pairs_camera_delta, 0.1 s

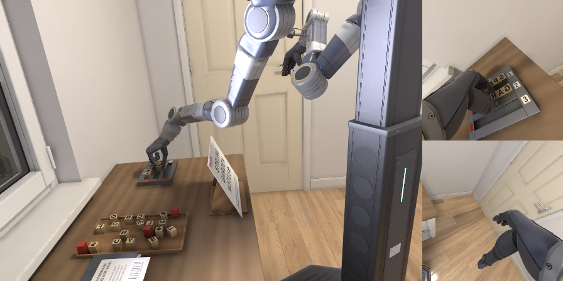R 348 -280 1287, 11 93 34, -46 -26 85, 96, tips 15 -12 123, 21 106 124, 4 106 125, -13 107 122, -28 104 102. L -218 104 1283, 10 93 34, 99 -9 -5, 6, tips 15 -33 124, 15 -63 125, 7 -45 63, -10 -42 56, -22 -42 51. Base. Camera 550, -10 -93 -34

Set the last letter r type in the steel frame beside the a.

R: position x=+0 y=+0 z=+0 rotation rx=+0.0 ry=+0.0 rz=+0.1 | L: position x=+0 y=+0 z=+0 rotation rx=+0.1 ry=+0.0 rz=+0.1 thumb thumb_x=+0 thumb_y=+1 thumb_z=+0 index index_x=+0 index_y=-1 index_z=+0 middle middle_x=+0 middle_y=+0 middle_z=+0 ring ring_x=+0 ring_y=+0 ring_z=+1 little little_x=+1 little_y=+1 little_z=+1 | base forward=+0 left=+0 turn_left=+0.0
